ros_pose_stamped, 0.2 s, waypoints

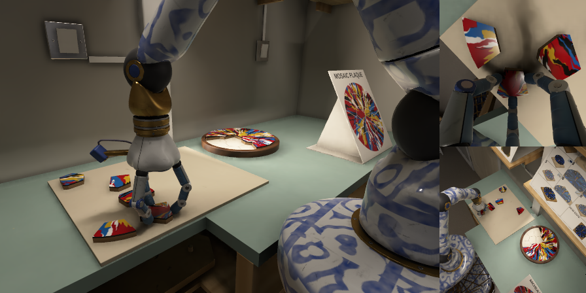R 415 212 25, 0 1 -100, 46 -89 0, 45, tips 0 -30 147, 26 16 147, -27 15 146. Base. Camera 29 421 294, 68 -66 -32, -69 -72 1
pose: {position: {x: 0.4155, y: 0.2125, z: 0.0250}, orientation: {x: -0.972, y: -0.235, z: -0.002, w: 0.003}}
gripper: {position: 0.0446}
thumb: {thumb_x: 0.0000, thumb_y: -0.0295, thumb_z: 0.1467}
index: {index_x: 0.0264, index_y: 0.0157, index_z: 0.1467}
middle: {middle_x: -0.0265, middle_y: 0.0154, middle_z: 0.1464}
base: {forward: 0.0000, left: 0.0000, turn_left: 0.000}

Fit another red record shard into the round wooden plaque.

pose: {position: {x: 0.4156, y: 0.2126, z: 0.0333}, orientation: {x: -0.972, y: -0.235, z: -0.002, w: 0.003}}
gripper: {position: 0.0299}
thumb: {thumb_x: 0.0000, thumb_y: -0.0229, thumb_z: 0.1450}
index: {index_x: 0.0185, index_y: 0.0101, index_z: 0.1441}
middle: {middle_x: -0.0204, middle_y: 0.0117, middle_z: 0.1444}
base: {forward: 0.0000, left: 0.0002, turn_left: 0.000}
